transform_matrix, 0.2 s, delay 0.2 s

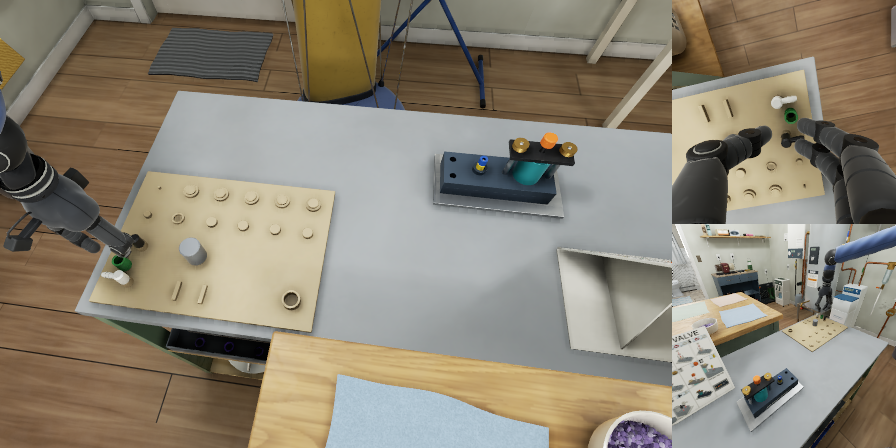R 818 -672 101, 0 1 -100, -63 -77 -1, 31, tips 0 -27 177, 15 26 178, -15 26 178. Base. Camera 1214 -357 704, -47 11 -88, 26 96 -2
matrix: 0.774 -0.633 0.001 0.818 -0.633 -0.774 0.007 -0.672 -0.004 -0.006 -1.000 0.101; gripper: 0.031; thumb: 0.000 -0.027 0.177; index: 0.015 0.026 0.178; middle: -0.015 0.026 0.178
base: 0.000 0.000 0.000

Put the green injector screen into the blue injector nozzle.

matrix: 0.784 -0.620 0.007 0.818 -0.620 -0.784 0.004 -0.685 0.003 -0.008 -1.000 0.078; gripper: 0.030; middle: -0.015 0.025 0.178
